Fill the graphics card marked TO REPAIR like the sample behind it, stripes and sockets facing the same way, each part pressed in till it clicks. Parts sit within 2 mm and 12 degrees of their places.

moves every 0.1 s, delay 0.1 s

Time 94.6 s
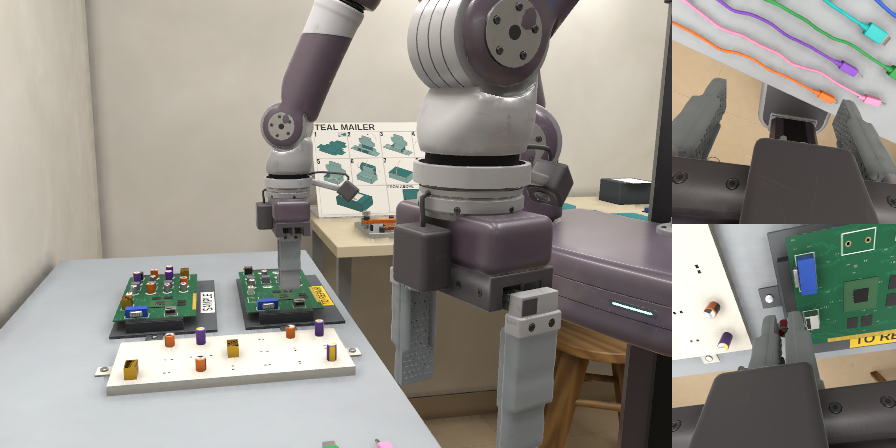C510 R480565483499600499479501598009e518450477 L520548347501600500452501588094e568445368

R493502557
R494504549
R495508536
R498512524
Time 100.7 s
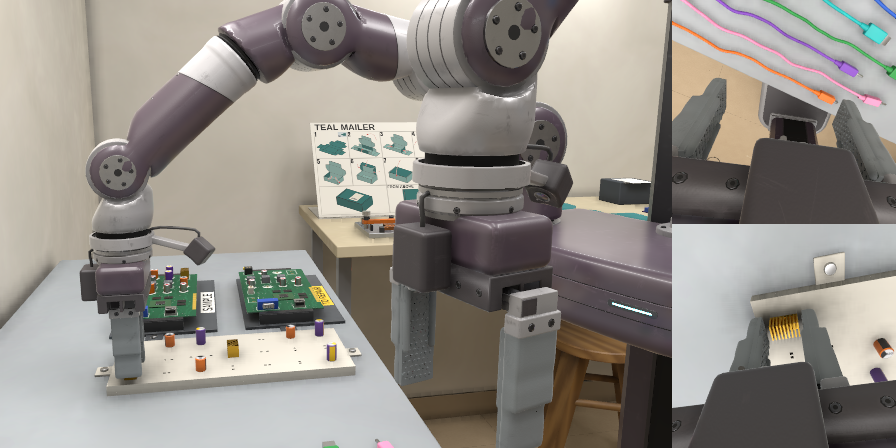C510 R439576425499600500479500598031e493478444 L520548347501600500452501588094e568445368

hold
hold
R501499500500500500469
hold
hold
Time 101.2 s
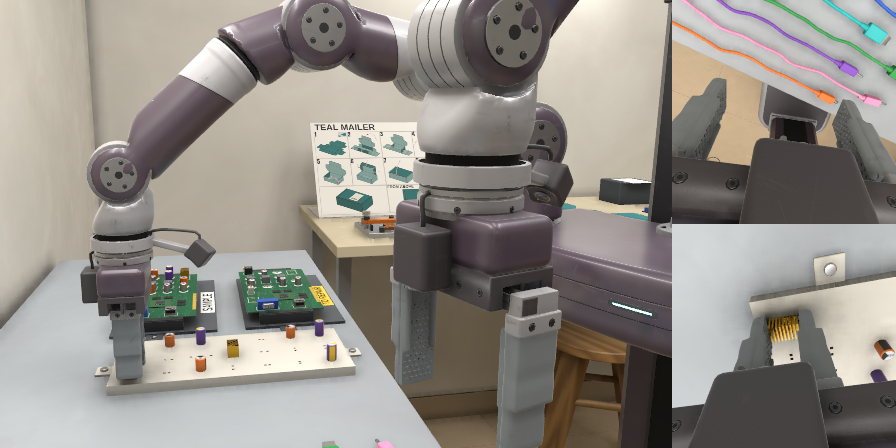C510 R439577425499600500479500598023e493478444 L520548347501600500452501588094e568445368

hold
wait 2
R501490500
R501480502
R506476512
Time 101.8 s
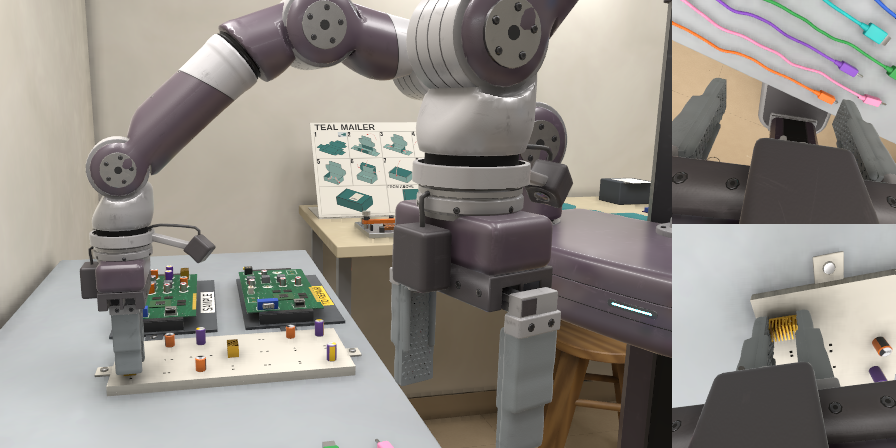C510 R438573426499600499479500598023e494476444 L520548347501600500452501588094e568445368

R511478526500500500500
R516484542
R521490554
R524495562
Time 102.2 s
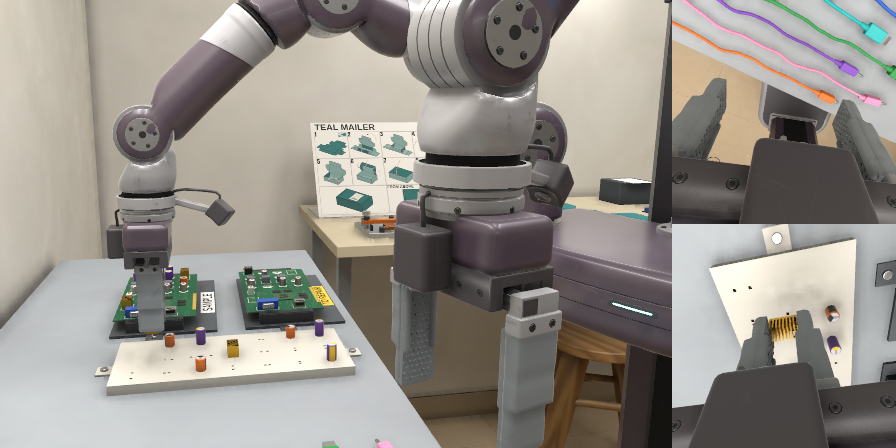C510 R445566442498600499479501598023e499465454 L520548347501600500452501588094e568445368

R526498565
R526499566
R526499567
R526500567
